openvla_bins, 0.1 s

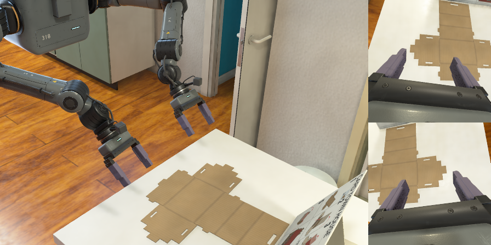R -138 146 1278, 59 81 6, -54 45 -71, 94. L 55 12 1493, 51 86 -3, -68 38 -63, 94. Base. Camera 987, 3 -84 -54

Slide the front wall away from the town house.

128 134 132 128 128 128 255 128 134 132 128 128 128 255 128 128 128
